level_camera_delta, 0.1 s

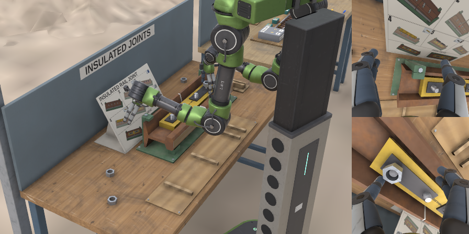R 166 1269 2299, 0 100 0, 32 0 -95, 109, tips 0 -64 145, 12 63 147, -12 62 147. L -187 1206 1952, -29 88 37, 43 -23 88, 126, tips 0 75 145, 12 -74 146, -12 -73 147. Base. Camera 1415, 0 54 84, 100 0 0

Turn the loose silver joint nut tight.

R536502495500499500501t500499500i500500500m500500500 L500500500i500501500m500500500 B500500500
